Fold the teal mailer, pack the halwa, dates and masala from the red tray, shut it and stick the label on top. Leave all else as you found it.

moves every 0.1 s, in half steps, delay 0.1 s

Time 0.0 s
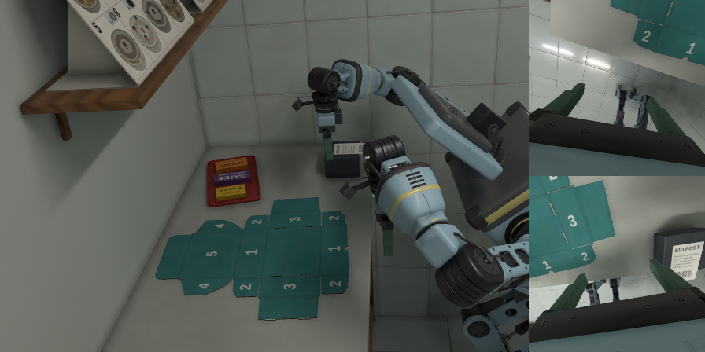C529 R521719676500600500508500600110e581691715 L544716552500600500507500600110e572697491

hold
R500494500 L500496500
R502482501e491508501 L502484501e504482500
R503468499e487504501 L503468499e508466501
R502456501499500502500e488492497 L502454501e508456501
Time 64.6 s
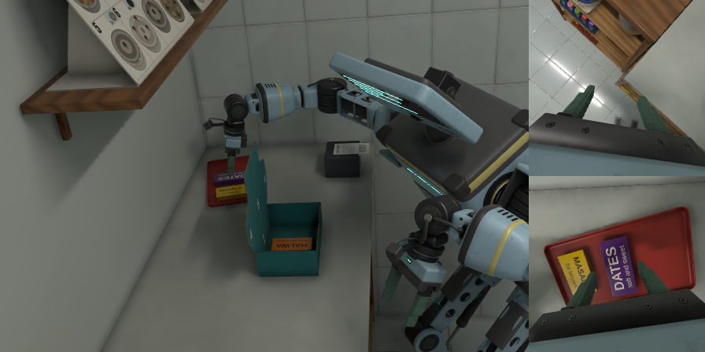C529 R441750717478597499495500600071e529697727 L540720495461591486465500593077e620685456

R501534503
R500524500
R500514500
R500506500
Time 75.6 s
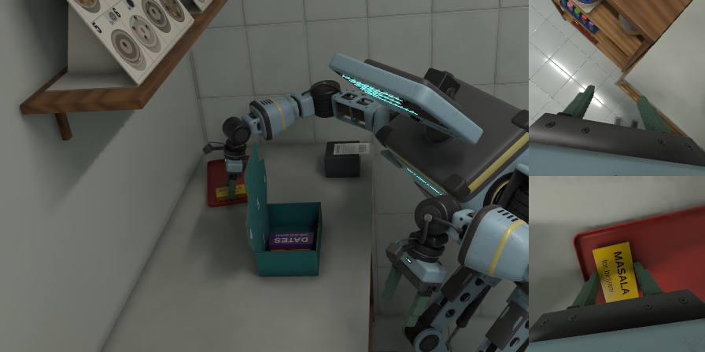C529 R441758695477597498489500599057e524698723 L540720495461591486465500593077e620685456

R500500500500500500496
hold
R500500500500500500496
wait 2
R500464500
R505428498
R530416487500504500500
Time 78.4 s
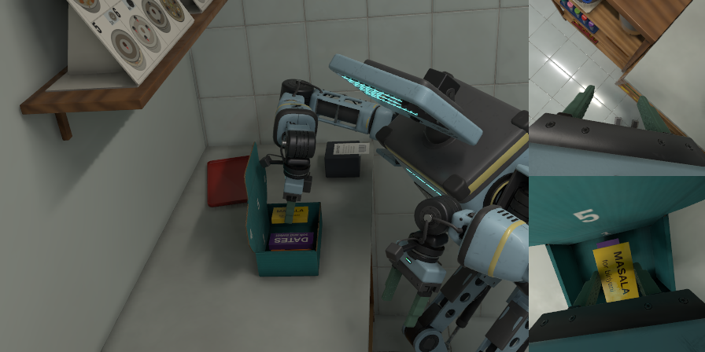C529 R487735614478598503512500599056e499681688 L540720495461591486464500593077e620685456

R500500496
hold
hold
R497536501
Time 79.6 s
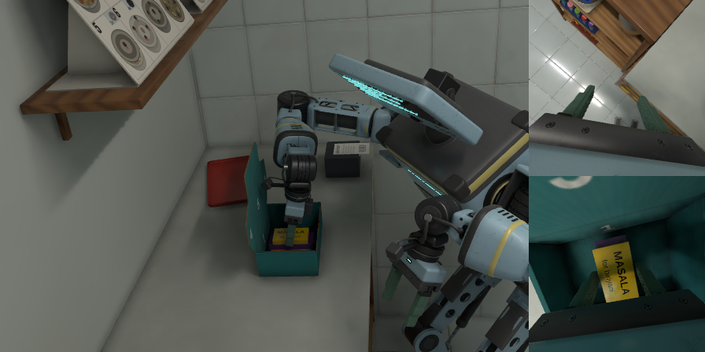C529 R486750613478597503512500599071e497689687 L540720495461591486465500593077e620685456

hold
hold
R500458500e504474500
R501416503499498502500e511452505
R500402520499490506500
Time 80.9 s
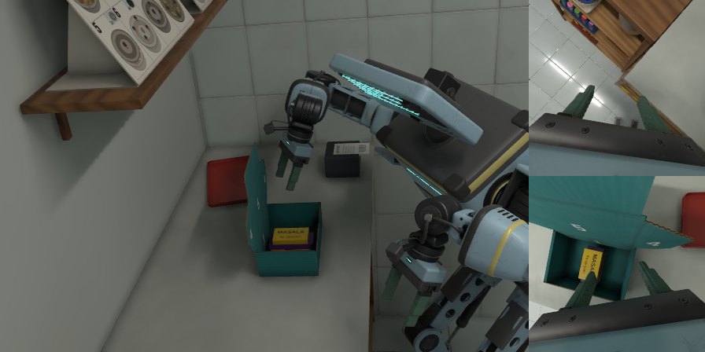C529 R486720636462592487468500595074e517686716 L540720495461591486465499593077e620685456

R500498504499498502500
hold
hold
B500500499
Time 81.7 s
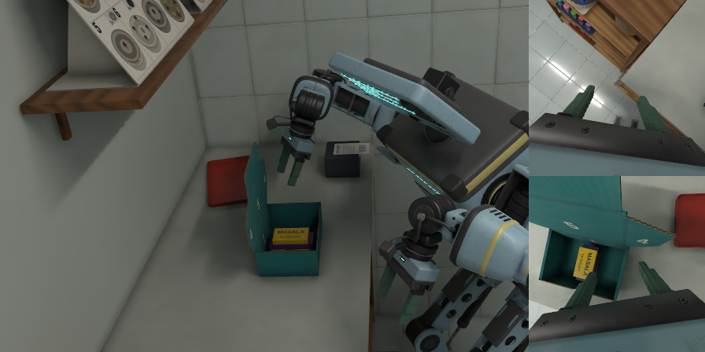C529 R488719643461591488471500596074e526687722 L534720498460591488470500595077e612685455

B503510440
B503512432
B504512428
B504512428
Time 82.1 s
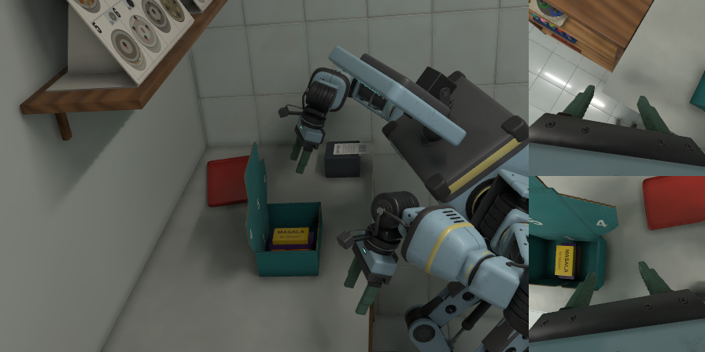C529 R498719662459591496490500600074e552687732 L515720511459591496489500599077e583685453

B503512431
B503511437
B503509446
B502507458
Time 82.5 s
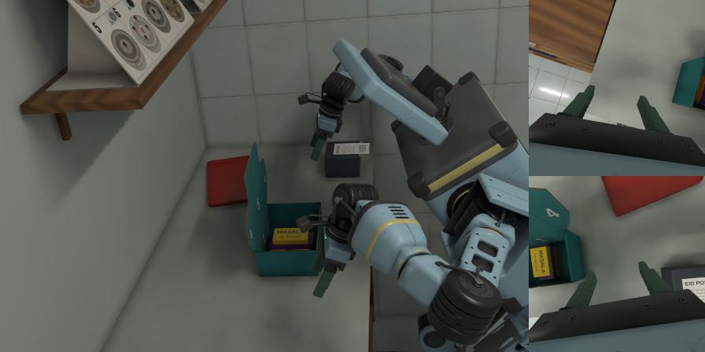C529 R510719677459591503508500600074e572687736 L500720525459591503507500600077e560685456

B501504471
B500502487
hold
hold
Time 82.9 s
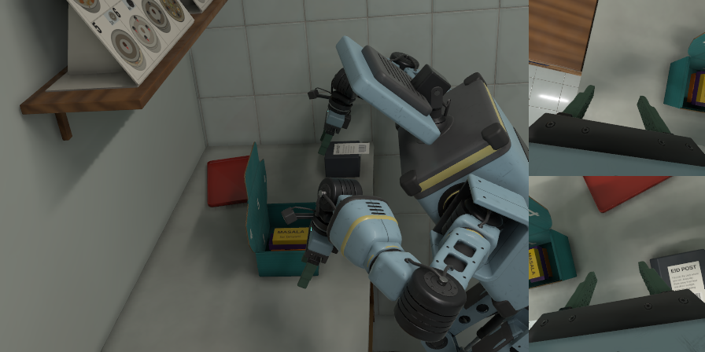C529 R516719682459591506515500599074e585687738 L495720532459591506514500599077e547685459

hold
hold
hold
R468476473496470505496 L478496521497528497492
R434454446492440508500 L454494541495558496485
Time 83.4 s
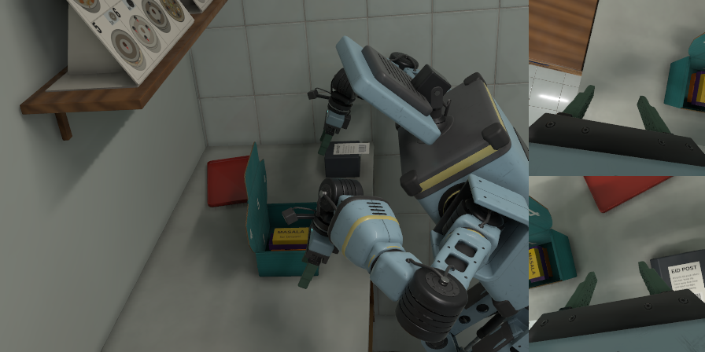C529 R515719682459591505512500599073e583686737 L495720532460591507516500599077e546685460

R419446435490430509496 L443494552494570493500
R422444434489430511500 L444494550494570493492
R426442434489428511496e442482473 L448492550494570493500e449484539
R428442434491428511500 L449490548495568496493e448486545
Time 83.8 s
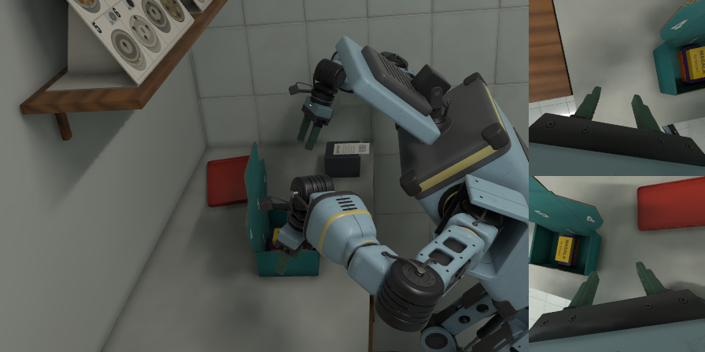C529 R501709670457588480468506594066e574684734 L484718541470593519557501582055e538683465

R427444436491430511496 L447490547495568496500e445486553
R429446437489430511500 L447494547493570495493
R431444438488428512496 L450492546493570495500
R432444440491430511500 L451492544495568496495
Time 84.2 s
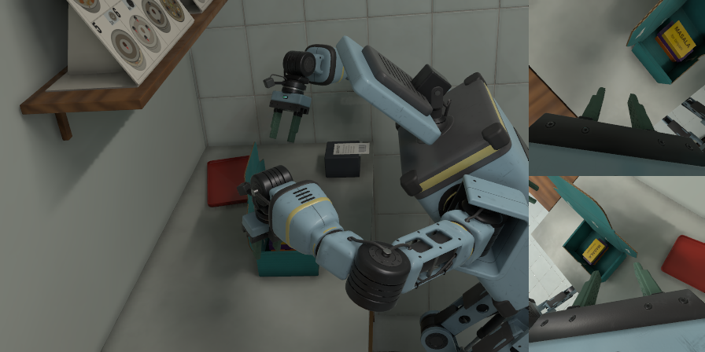C529 R485696656469583453424508564058e558681725 L473716551486595527590501543041e526680477

R440450448491438511496 L456494538495560496500
R449458456492448509500 L462496532495550496500
R464470472495464507496e452482434 L475496522497536497500e473492552
R479482482496478505500e471482455 L486496513498522499500
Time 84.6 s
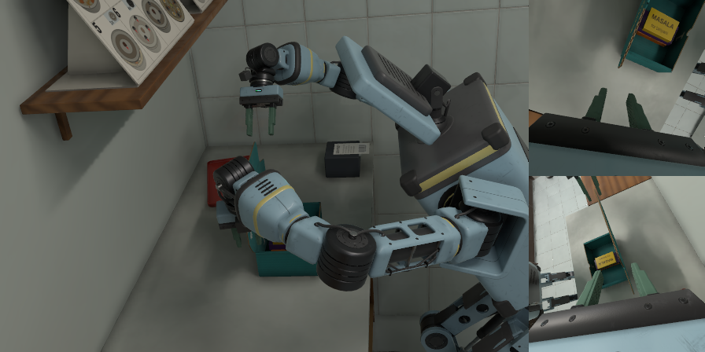C529 R472686645490578438403505522050e539679707 L464715560503596527600497500036e515680493

R491490492498490504496 L494496504499510502500
hold
R500500500500500500496
hold
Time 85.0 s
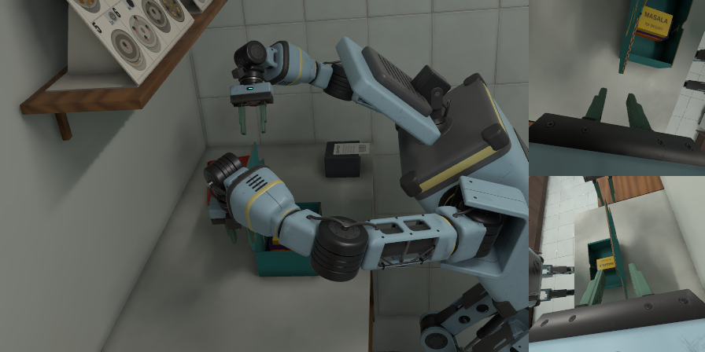C529 R469683642495577436401503512039e536676701 L462714561506597526599497489036e513679497

R500504500500500500492
R501518487499502502500
R501536472501502503493
R499544467
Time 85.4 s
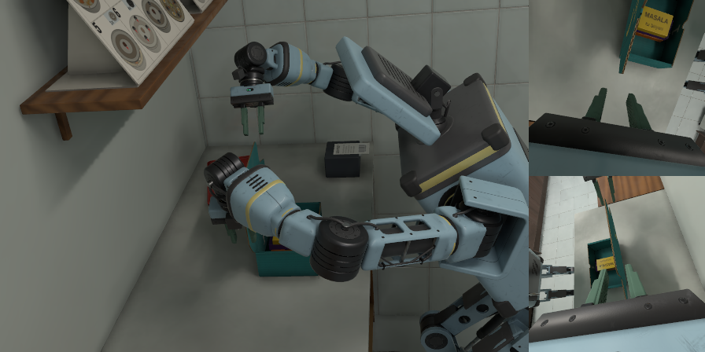C529 R469686640494576436401502512024e536679702 L462714561506597526599497490036e513679497

R498540469500500500496
R498530475
R498520484
R499510491
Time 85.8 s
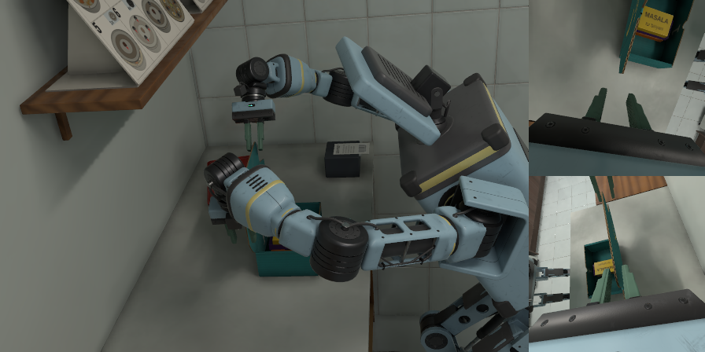C529 R469693634494577436401502512019e534682702 L462714561506597526599497490036e513679497

R501502498
hold
R500500500500500500480
R500500500
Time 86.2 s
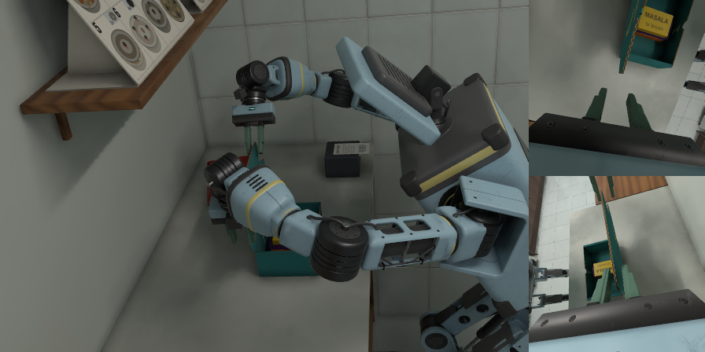C529 R469694633494577436401502512019e534683701 L462714561506597526599497490036e513679497

hold
hold
hold
hold
R509502499503500528500
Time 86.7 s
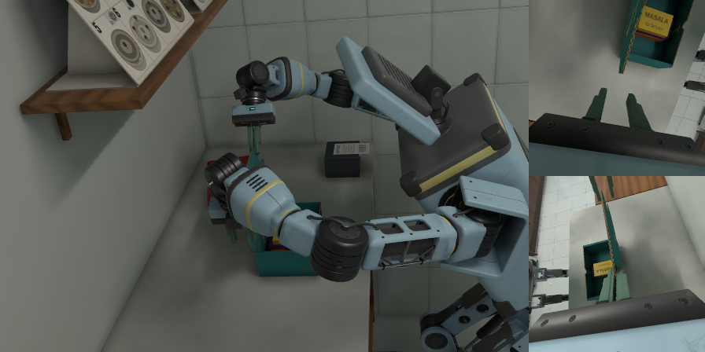C529 R469694633494577436401502512002e534683701 L462714561506597526599497490036e513679497

R518506499505500554500e549506569
R524510499508500569500e560514578
R524512499508500573500e563520572 L499500502
R520518500509500576500
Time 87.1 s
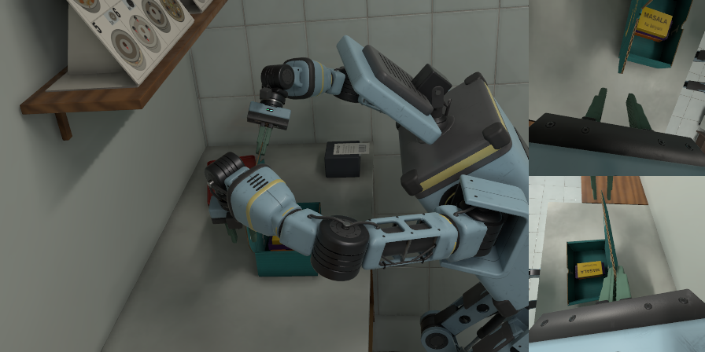C529 R473695633464571440408463512002e542684713 L462714561505596526599497490036e513679496

R517520501509500576500
R515522500509500569500e550528545
R512522498508498562500e540530533 Le500500500
R510522498506498557500e525554522 Le500498500
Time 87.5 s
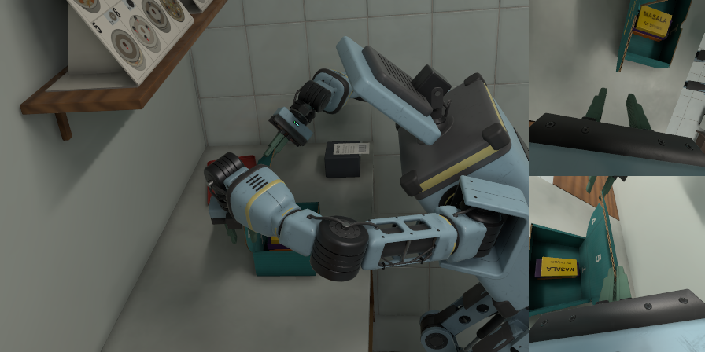C529 R477698633431546445440420508002e555689724 L462714562505597526599497490036e513679497

R508522497505498554500e516582513
R505520498506498553500e513588506
R503520499506498553500
R500520500506500553500
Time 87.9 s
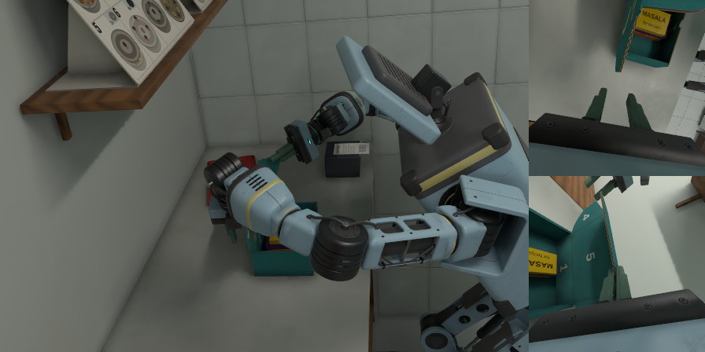C529 R479702632418518446477403503002e559704728 L462714562506597526599497490036e513679497

R498518499505500554500
R497516501505500550500
R499514502503502543500
R499506502501502518500
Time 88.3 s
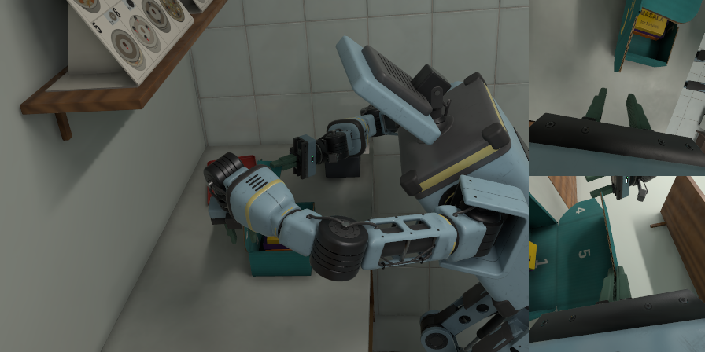C529 R479706632417490445514401498002e564723727 L462714562506597526599497490036e513679497

R498492499496500483500
R498482499495500456500
R498482499494500447500
R498482499492500447500
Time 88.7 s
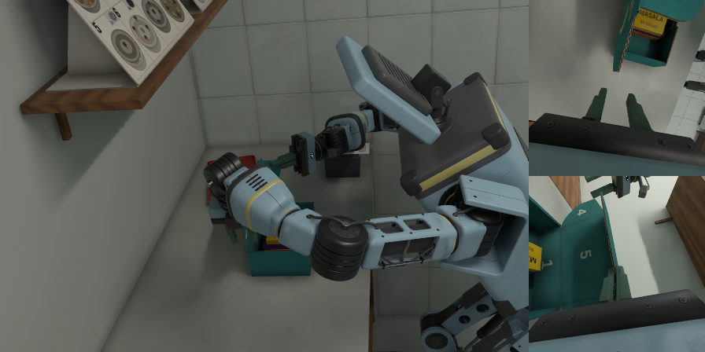C529 R479704632416502446498400500002e562719727 L462714562506597526599497490036e513679497

R496484498493500445500
R494484499493500445500
R494486499493500445500
R496488500494500454520e484444487
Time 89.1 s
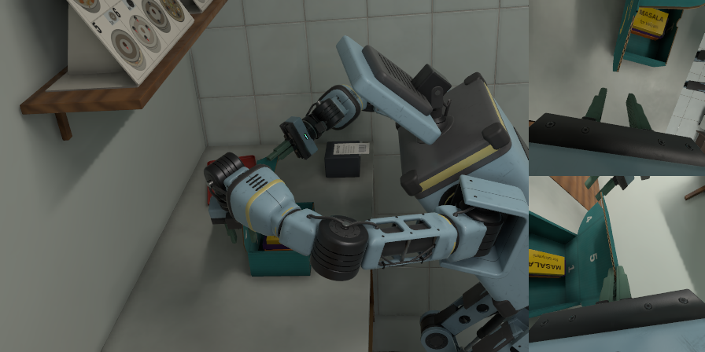C529 R478700632423532445458409505002e558700728 L462714562505597526599497490036e513679497

R500494500498500475500e492468492 L500500500
R500498500499500493500
hold
R509492510499500497505
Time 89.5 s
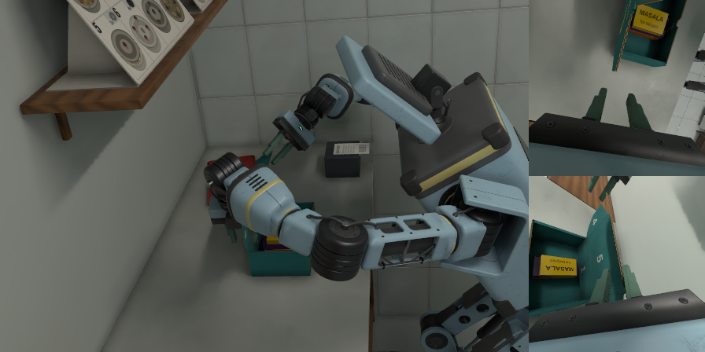C529 R477699632430544444443418507022e556693726 L462714562505597526599497490036e513679497

R530472532499500487500
R534468558502504470500
R513498575510508450500
R488530584519512436504
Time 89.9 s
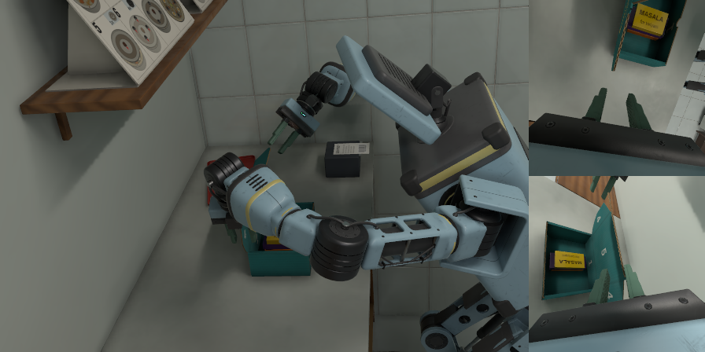C529 R483694641436555446432427508027e561690728 L462714562505597526599497490036e513679497

R474548587524512430500
R469552587526514429500
R472552586526514429500e441474449
R474546576524514434503e440474442
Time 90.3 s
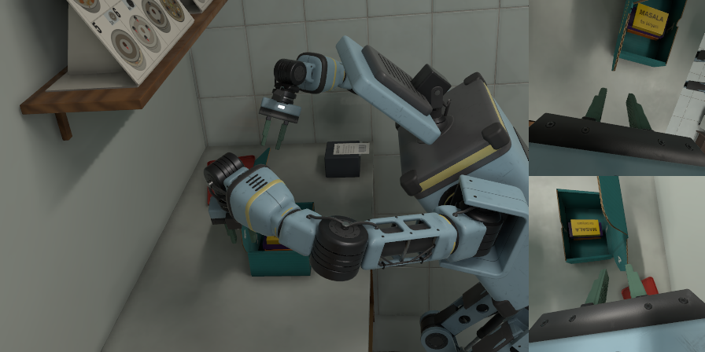C529 R478704660469587462405469507031e554685723 L462714562505597526599497490036e513679497

R479544554518510449500
R484542528512508466500
R491534505510504482500
R496520494504502495500
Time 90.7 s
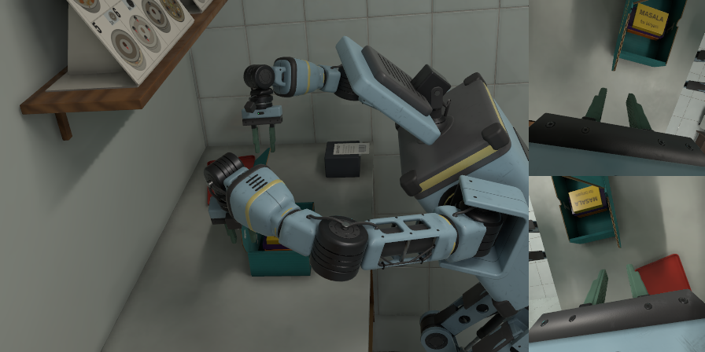C529 R474713669498596473401502512034e543682713 L462714562505597526599497490036e513679497

R501510494
hold
hold
hold
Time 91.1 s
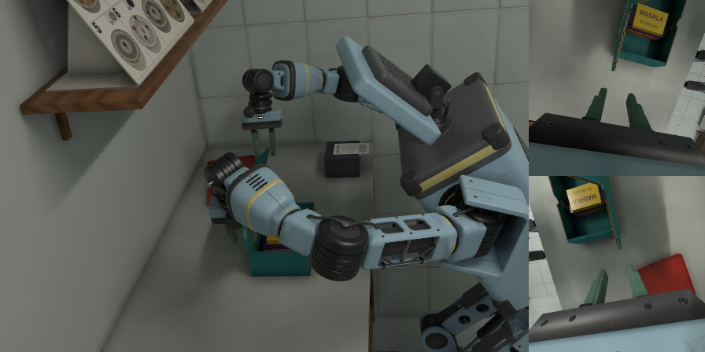C529 R474714668499596474401502513034e542683712 L462714562505597526599497490036e513679497

R487502479501500507495 L490502524501502509495
R478506460503502514489 L481504550502504516488
R482506451 L487506562502504512500
R491504450501500503486 L500506556500502504496
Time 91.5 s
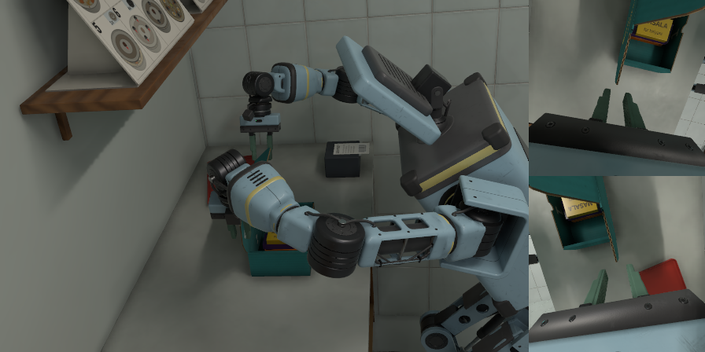C529 R471715663493597475401496513034e541683711 L459715568499597526599504488024e512679499

R493502460e485492478 L504502545
R497502472 L504502532
R498500488 L502500516
R500500496
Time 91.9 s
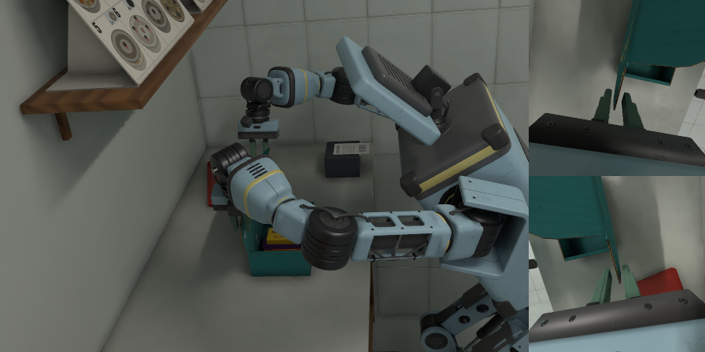C529 R470716655492597475401496513020e538682706 L460716577499597526599505487020e509679506

hold
R500500500500500500480 L500500500500500500480
hold
hold
